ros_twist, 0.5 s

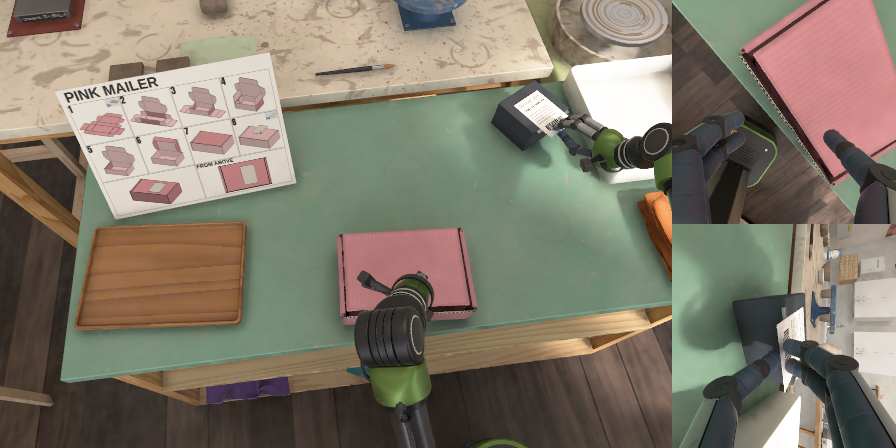R 768 -459 939, 92 18 -34, 34 6 94, 0, tips 0 -10 146, 12 7 148, -12 7 148. L 548 84 992, 17 -4 -99, 48 -87 12, 81, tips 0 50 145, 12 -48 146, -12 -48 146. Base. Camera 372 261 1828, 41 -16 -90, -42 -91 -3

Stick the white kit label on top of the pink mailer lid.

right_twist: {linear: {x: -0.042, y: -0.008, z: 0.046}, angular: {x: 0.00, y: 0.00, z: 0.00}}
right_gripper: {position: 0.000}
right_thumb: {thumb_x: 0.000, thumb_y: 0.023, thumb_z: -0.010}
right_index: {index_x: 0.000, index_y: -0.018, index_z: -0.007}
right_middle: {middle_x: 0.000, middle_y: -0.017, middle_z: -0.009}
left_twist: {linear: {x: 0.001, y: 0.000, z: 0.000}, angular: {x: 0.00, y: 0.00, z: 0.00}}
left_gripper: {position: 0.081}
left_thumb: {thumb_x: 0.000, thumb_y: 0.000, thumb_z: 0.000}
left_index: {index_x: 0.000, index_y: 0.000, index_z: 0.000}
left_middle: {middle_x: 0.000, middle_y: 0.000, middle_z: 0.000}
cmd_vel: {linear: {x: 0.001, y: 0.000}, angular: {z: -0.001}}
